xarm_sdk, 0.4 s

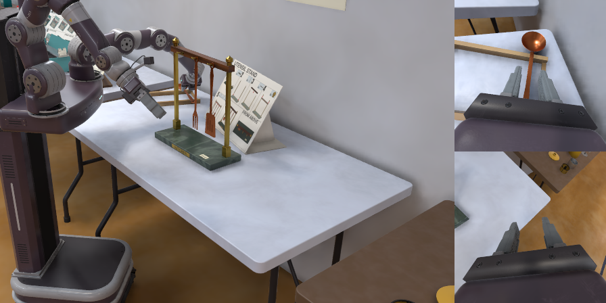R 461 -309 1071, 73 -23 -64, 7 -91 40, 48. L 380 715 816, -31 71 -64, 92 39 -1, 36. Base. Camera 776 -1724 1622, -7 90 -42, 100 9 3
right.set_servo_cartesian([461.4, -308.6, 1070.7, 148.3, -40.8, 26.1])
right.set_gripper_position(438)
left.set_servo_cartesian([380.1, 715.4, 816.3, -178.9, -50.5, 112.1])
left.set_gripper_position(328)
base.move(0.0, 0.0, 0.0)

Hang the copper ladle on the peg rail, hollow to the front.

right.set_servo_cartesian([461.6, -308.3, 1070.7, 148.2, -40.8, 26.1])
left.set_servo_cartesian([375.7, 728.6, 789.9, -179.1, -50.7, 112.1])
base.move(0.1, 0.0, 0.0)
